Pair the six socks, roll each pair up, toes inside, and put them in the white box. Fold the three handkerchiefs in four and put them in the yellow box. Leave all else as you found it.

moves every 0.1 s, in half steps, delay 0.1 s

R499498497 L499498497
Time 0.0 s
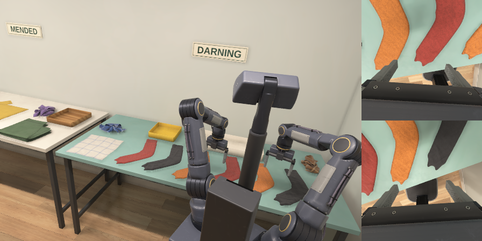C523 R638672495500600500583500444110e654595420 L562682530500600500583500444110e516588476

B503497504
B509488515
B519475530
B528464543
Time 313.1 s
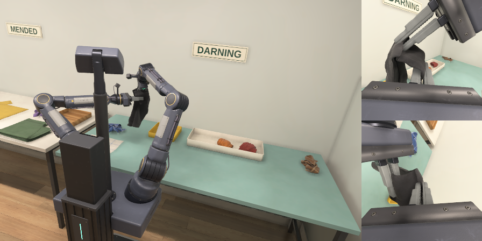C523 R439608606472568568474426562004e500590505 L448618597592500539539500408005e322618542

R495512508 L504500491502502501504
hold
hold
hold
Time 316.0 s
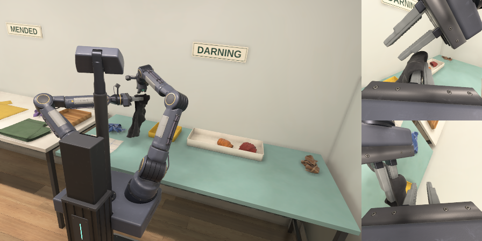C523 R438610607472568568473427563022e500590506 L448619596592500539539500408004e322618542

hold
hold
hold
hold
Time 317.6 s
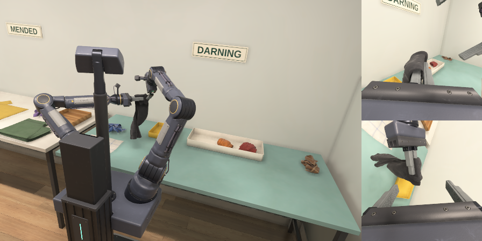C523 R456600583468559574477419554110e506586471 L448619596592500538538500408004e322619543

R530508469503500502500
R512502486
hold
hold
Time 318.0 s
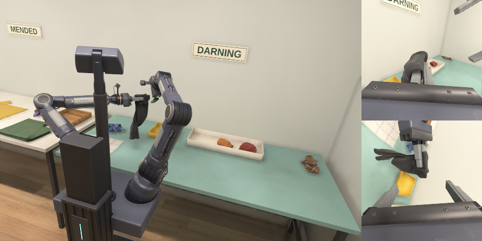C523 R462602577467556576478417552110e502586459 L448619596592500539539500408004e322619543

hold
hold
hold
hold
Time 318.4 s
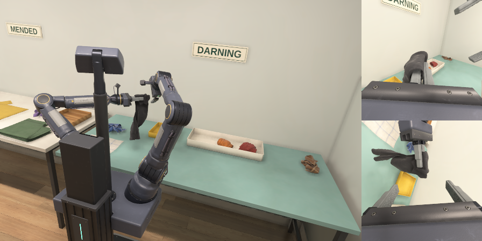C523 R462602577467557575478418552110e502586459 L448619596592500539539500408004e322619543

hold
hold
hold
hold
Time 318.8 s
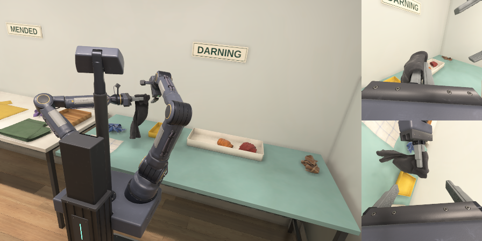C523 R462602577467557575478418552110e502586459 L448619596592500539539500408004e322619543

hold
hold
hold
hold
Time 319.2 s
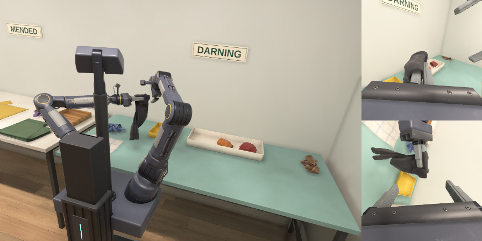C523 R462602577467557575478418552110e502586459 L448619596592500539539500408004e322619543

hold
hold
hold
hold
